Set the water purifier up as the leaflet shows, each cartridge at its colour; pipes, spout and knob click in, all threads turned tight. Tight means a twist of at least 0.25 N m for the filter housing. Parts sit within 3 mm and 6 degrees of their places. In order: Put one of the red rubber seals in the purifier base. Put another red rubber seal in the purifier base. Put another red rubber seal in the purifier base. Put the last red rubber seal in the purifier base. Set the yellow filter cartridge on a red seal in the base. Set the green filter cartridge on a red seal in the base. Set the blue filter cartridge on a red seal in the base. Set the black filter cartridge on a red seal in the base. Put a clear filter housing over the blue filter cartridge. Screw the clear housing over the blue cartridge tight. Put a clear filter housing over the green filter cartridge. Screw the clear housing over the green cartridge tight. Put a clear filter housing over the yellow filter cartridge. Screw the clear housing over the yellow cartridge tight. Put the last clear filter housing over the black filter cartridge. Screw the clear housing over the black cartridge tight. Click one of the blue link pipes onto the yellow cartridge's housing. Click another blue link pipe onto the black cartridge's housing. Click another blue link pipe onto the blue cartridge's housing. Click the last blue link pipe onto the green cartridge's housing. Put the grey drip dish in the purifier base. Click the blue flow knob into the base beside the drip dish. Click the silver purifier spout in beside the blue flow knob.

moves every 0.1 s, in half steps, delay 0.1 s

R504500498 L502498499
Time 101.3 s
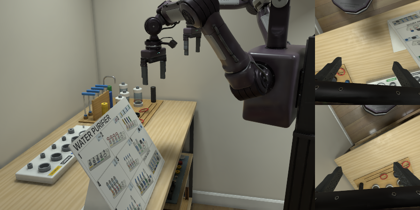C519 R544558635500600500442500418110e616497609 L495572543500600500442500418110e532500475

R504494498 L502494499
R503482501e493486499 L504482498e498484505
R502466499e494468501 L504466498e498466505
R504454498e492458497 L503452501e499456507
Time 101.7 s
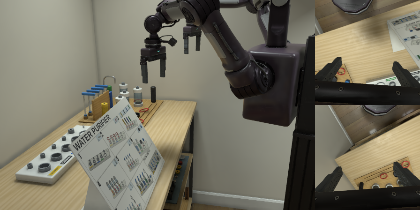C519 R544554635500600500442500418110e616493608 L495568543500600500442500418110e532496475

R504446498e487458489 L504446500e501456511
R502452499e489460492 L502450499e499458507
R502458499e493462499 L502458499e498460505
R503462501e493462504 L502462499e497460506
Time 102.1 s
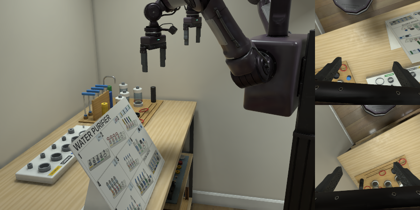C519 R544545635500600500442500418110e615486607 L495558542500600500442500418110e533489475

R503460501e494462501 L503458501e497460506
R504460498e494462501 L502458499e497460506
R504468498e498464510 L504468498e495464503
R504484498e499480512 L504484498e492478502
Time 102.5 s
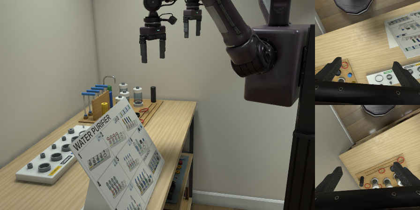C519 R544536635500600500442500418110e616474608 L495549543500600500442500418110e532478475

hold
hold
hold
hold
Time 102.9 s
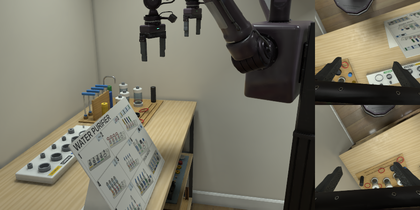C519 R543535635500600500442500418110e616474609 L495549543500600500442500418110e532477475

hold
B500499503
B501498509
B502496517
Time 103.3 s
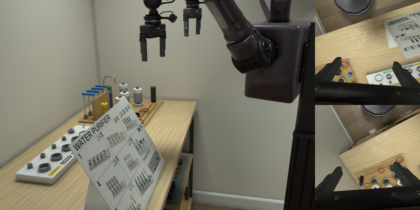C519 R543535634500600500443500418110e615474609 L495549541500600500443500418110e533477474

B503494524
B504492532
B505491539
B505489545
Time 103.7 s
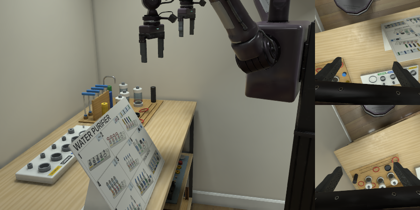C519 R534535631500600500450500413110e610474611 L494549535500600500450500414110e536477471

B506488551
B507487557
B508486562
B508484567
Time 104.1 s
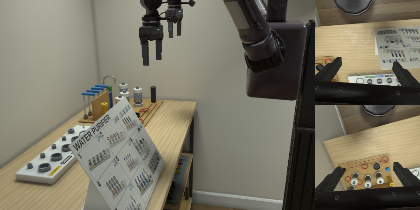C519 R516535619500600500467500406110e593474614 L495549517500600500467500406110e549477463

B509483571
B509482575
B510482577
B510482579
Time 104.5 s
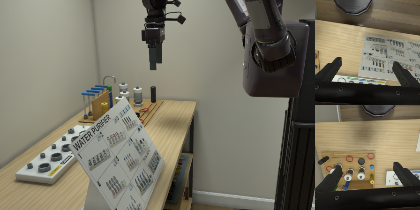C519 R497535602500600500489500401110e573474614 L500549498500600500489500401110e565477456

B510481581
R502500500 L502500500 B510481582
B511481583
B511481581
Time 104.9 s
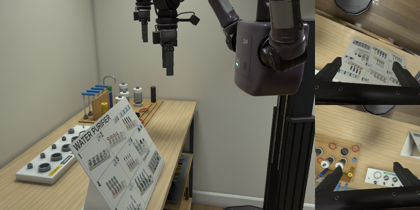C519 R483535581500600500512500401110e557474610 L509549480500600500511500401110e579477454

B510481579
B509482578
B509483576
B509483572
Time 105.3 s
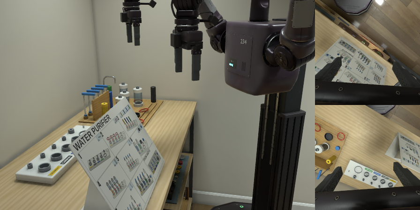C519 R473535551500600500538500407110e534474598 L525549461500600500538500407110e602477456

B509484567
B508485563
B507486558
B506488552
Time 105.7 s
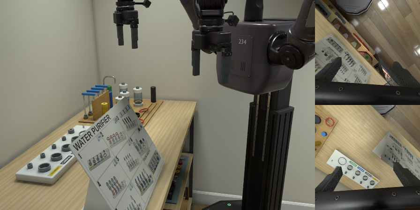C519 R471535531500600500554500416110e524474590 L537549452500600500554500416110e612477459

B505490546
B505491540
B504492533
B503494525
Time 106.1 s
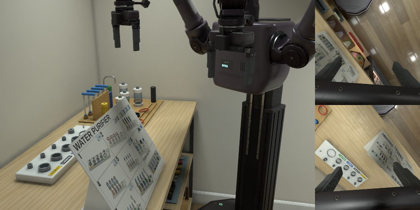C519 R472535516500600500565500424110e516474580 L549549446500600500564500424110e622477464

B502495518
B501497511
hold
hold
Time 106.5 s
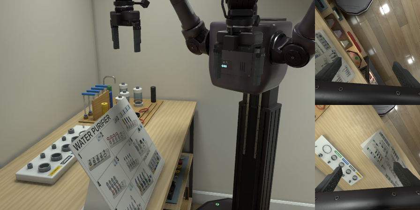C519 R472535511500600500568500427110e512474576 L552549445500600500568500427110e626477466

hold
hold
hold
E497500
E480503
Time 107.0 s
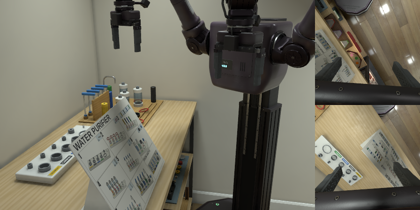C519 R472535511500600500568500427110e512474576 L552549445500600500568500427110e626477466

E452506
E419511
E389514
E368517
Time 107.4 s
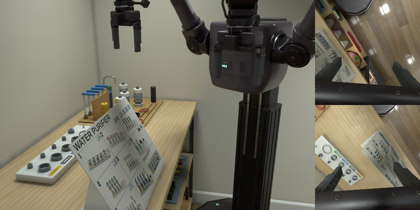C519 R472535511500600500568500427110e512474576 L553549445500600500568500427110e626477466

E357519
E357519
E369517
E392514
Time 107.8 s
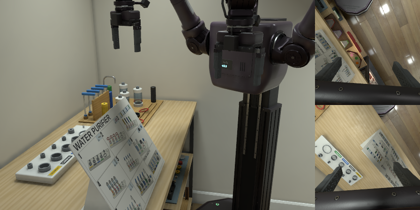C519 R472535511500600500568500427110e512474576 L552549445500600500568500427110e626477466

E425510
hold
hold
hold
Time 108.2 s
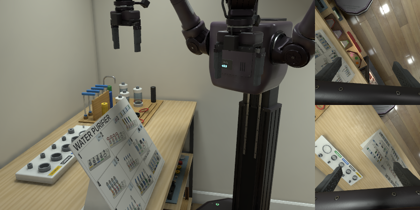C519 R472535511500600500568500427110e512474576 L553549445500600500568500427110e626477466

hold
hold
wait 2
R489486478484496496500e489504505
R475474453469492493500e474512516
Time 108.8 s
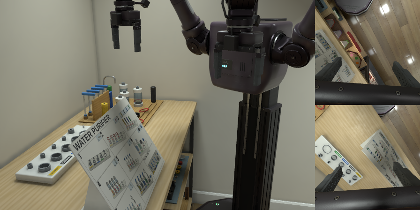C519 R472535510500600499568499427110e512474576 L553549445500600500568500427110e626477466

R467468447462492493500e460520521
R466466450462492493500
R465462454462492491500
R466460458462492491500
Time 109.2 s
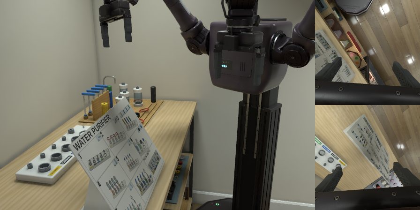C519 R464527497509595469572472437110e503478582 L552549445500600500568500427110e626477466

R466458464462494493500
R465456467462494493500
R464454471462494493500
R463454476462494493500
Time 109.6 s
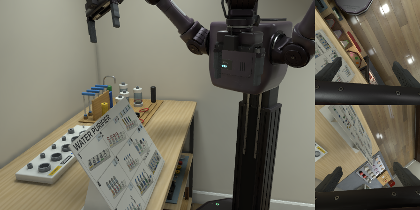C519 R456517489516582444573452451110e495485586 L552549445500600500568500427110e626477466

R463452482460494493500
R464452486460494493500
R466450492462494493500
R467448495462496493500
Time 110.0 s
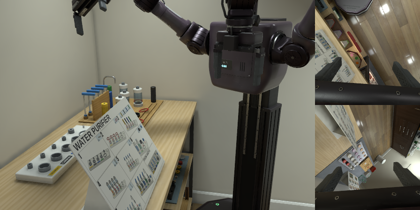C519 R447507486524561425572437471110e488493590 L552549445500600500568500427110e626477466

R468448499462496493500
R468448504462496493500
R469446509460496493500
R471446515460496493500
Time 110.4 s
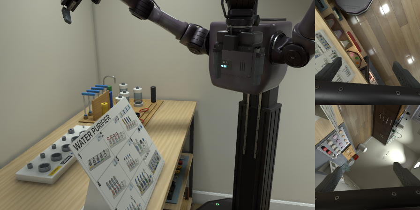C519 R440497486528539413569428490110e483499592 L552549445500600500568500427110e626477466

R473446521461496495500
R474444525463498495500
R473444529463498495500
R476446530461498495500
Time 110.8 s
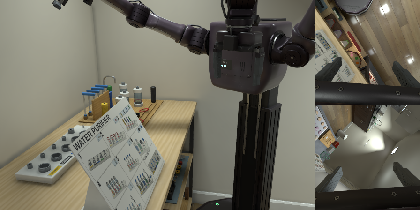C519 R433485490532511406566426513110e479508595 L552549445500600500568500427110e626477466

R474448533461498495500
R473448535461500497500
R473450535461502497500
R475452535461502495500
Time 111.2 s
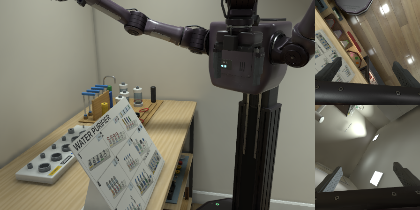C519 R425472499532479408563432537110e475519596 L552549445500600500568500427110e626477466

R473456535461502495500
R473460535461502495500
R474466537461502495500
R475468541461504495500
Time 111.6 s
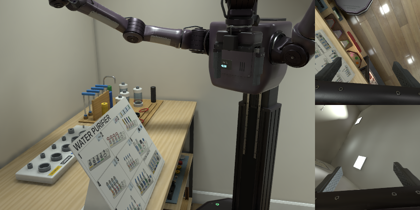C519 R418464507529452417562444555110e474526593 L552549445500600500568500427110e626477466

R476472545463504495500
R479474546463504495500
R479478548461504495500
R481482548460504493500
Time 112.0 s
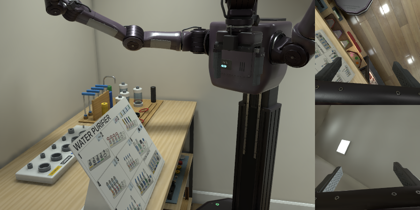C519 R412459516525432431562457566110e473532591 L552549445500600500568500427110e626477466

R482488550462504493500
R485490553462504493500
R488492556462506493500
R490494557462506493500
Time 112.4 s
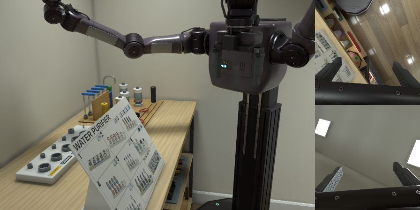C519 R407457528519414453562474574110e473540586 L552549445500600500568500427110e626477466

R493494559462504493500
R494496556465504494500
R500498534478502496500
hold
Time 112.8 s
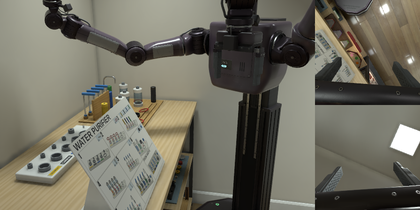C519 R404456540513403478564491576110e475549580 L552549445500600500568500427110e626477467

R507498502498500501500
hold
R506498505498500501500
R504496526484502496500
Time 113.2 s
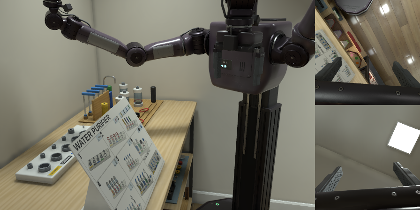C519 R404456541513403479564492576110e475549580 L552549445500600500568500427110e626477467

R501496552469504495500
R502500562464504492500
R505502565462504493500
R508504567462504493500
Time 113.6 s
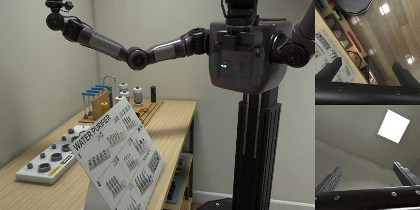C519 R404456551507400500566505575110e477553575 L552549445500600500568500427110e626477467

R508508569462504493500
R510512568462504491500
R512516567462504491500
R514522567462506491500
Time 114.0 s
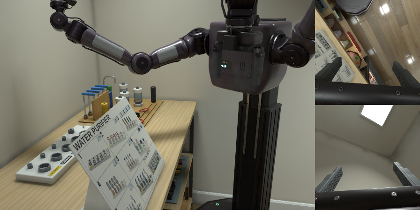C519 R405460568501405531570523568110e482558564 L552549445500600500568500427110e626477467

R514524567462506491500
R514526567462504491500
R517530568462504491500
R517534568462504491500
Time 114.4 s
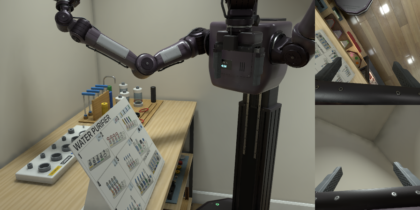C519 R407466583496418557575536556110e487558554 L552549445500600500568500427110e626477467

R516536566464504490500
R516538566464502490500
R516542566463502488500
R516544566463502488500
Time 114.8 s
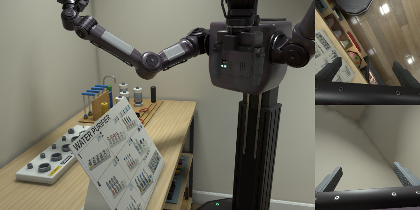C519 R410475598491437578579543544110e492555546 L552549445500600500568500427110e626477467

R516546566461502489500
R514550565461502489500e511466480
R513552563463502488500e508466485
R515554562463502488500
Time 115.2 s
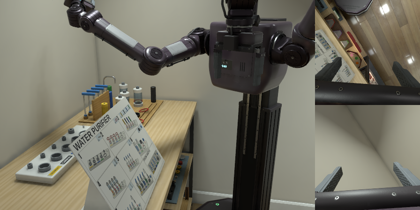C519 R412486612488463592584546530110e495548541 L552549445500600500568500427110e626477467

R517556562463500488500
R518558559463500488500
R519558557463500488500
R521560554463500488500
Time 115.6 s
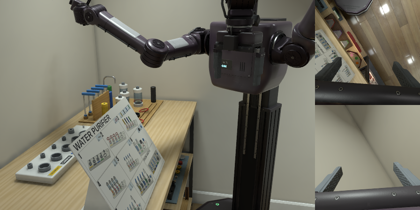C519 R416499625486491599588545517110e497539538 L552549445500600500568500427110e626477466

R525562553463500488500
R526564551463500488500
R529566546463500488500
R532568543463500488500
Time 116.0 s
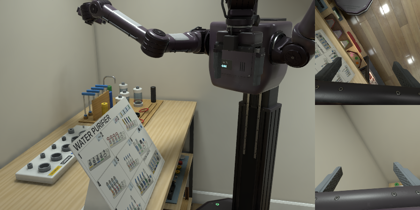C519 R420512635486516598591540506110e498532537 L552549445500600500568500427110e626477466

R533568538461500489500
R535570533462500491500
R536570529464500490500
R539572526464498490500
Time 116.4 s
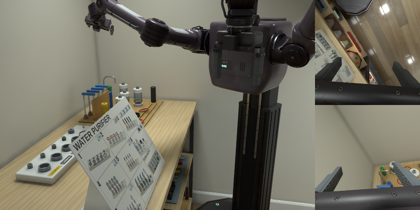C519 R428530643489547588595532495110e497520540 L552549445500600500568500427110e626477466

R540574521462498491500
R543574518462498491500
R545572516462498491500
R543574512462500491500
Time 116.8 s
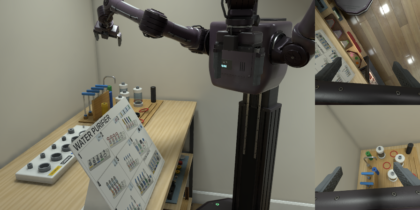C519 R435545647492568573597523489110e497514544 L552549445500600500568500427110e626477466

R545576509462500493500
R546576507462498493500
R544568506465498494500
R528540504478498496500
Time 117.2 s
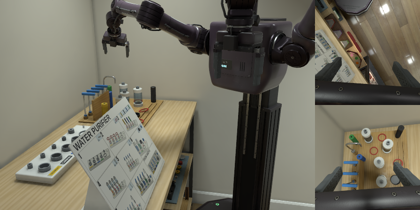C519 R445562649496586550598514485110e493507552 L552549445500600500568500427110e626477466

R511512501
hold
hold
hold
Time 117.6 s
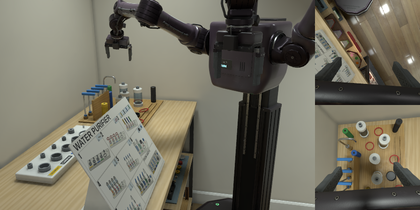C519 R446565649496589545598512485110e492504556 L552549445500600500568500427110e626477466

hold
R507496502
R507496502
hold
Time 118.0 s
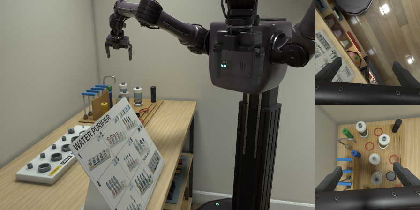C519 R447565649496589545598512485110e492504555 L552549445500600500568500427110e626477466

hold
R502508508498494499500
R503522516496488499483
R502536527491480499500
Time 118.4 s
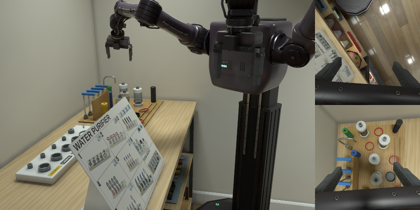C519 R447567650496590543599511488110e492504556 L552549445500600500568500427110e626477466

R502546533489472497460
R503552537487468498460
R503554537487468498460
R503554537488468495460
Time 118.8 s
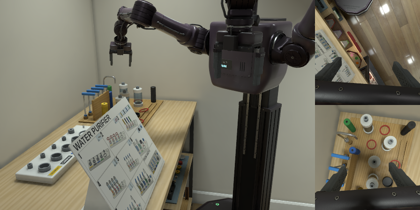C519 R447579659489594532599508511076e484506568 L552549445500600500568500427110e626477466

R505554536488468495460
R504554534488468495460
R505554536488468495460
R505556536489470493463
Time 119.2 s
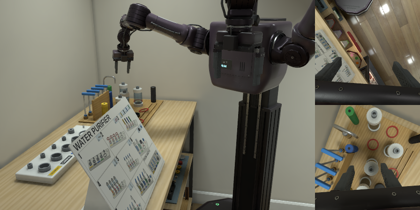C519 R447592666487597520594506534042e479510584 L552549445500600500568500427110e626477466

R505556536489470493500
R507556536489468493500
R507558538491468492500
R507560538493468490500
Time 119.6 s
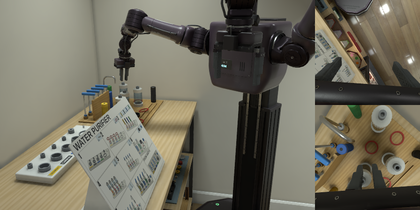C519 R448603674489599511585503553019e477514596 L552549445500600500568500427110e626477466

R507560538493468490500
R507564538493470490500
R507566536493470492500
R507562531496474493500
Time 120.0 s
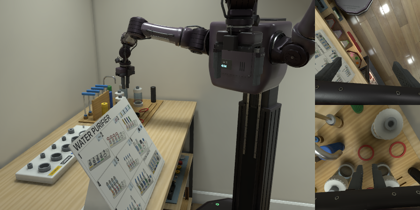C519 R449620683497600502568501574019e478526617 L552549445500600500568500427110e626477466

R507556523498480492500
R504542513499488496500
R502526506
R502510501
